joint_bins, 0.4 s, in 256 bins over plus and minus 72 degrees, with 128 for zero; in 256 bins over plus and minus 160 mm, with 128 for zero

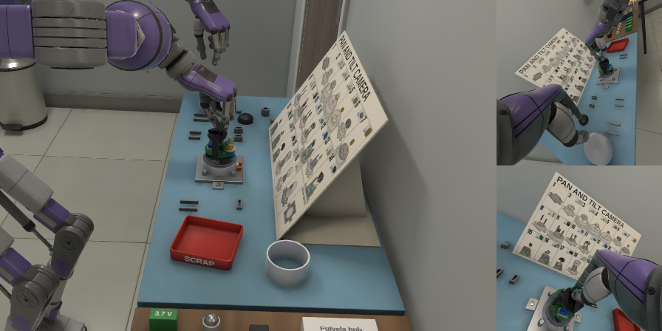R joints 134 17 -111 112 48 -77 108, 534 31 115, 14 3 -99, 99 -3 14, 0, tips 15 37 125, 17 52 126, 7 45 65, -10 42 58. L joints 147 89 -113 124 91 -55 0, 443 289 153, 0 1 -100, -82 58 0, 14, tips 15 -26 124, 16 -68 126, 6 -43 74, -10 -40 66. Torso joints 352. Base. Camera 721 -887 633, -11 83 -55, 98 17 6

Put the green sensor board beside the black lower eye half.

126 127 127 127 126 127 129 0 128 128 128 128 128 128 128 128 128 128 128 128 128 128 128 128 128 128 128 38 128 128 128 128 128 128 128 128 128 128 128 128 128 128 128 128
